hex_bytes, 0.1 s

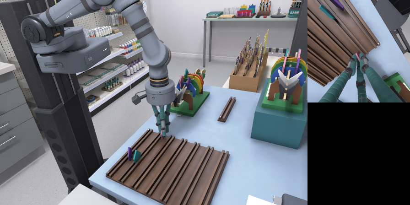R -9 497 650, 0 100 0, -88 0 48, 11. Base. Camera 1342, -5 49 87, 100 9 0

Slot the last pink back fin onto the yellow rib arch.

8008007C0800800800FFF800800800
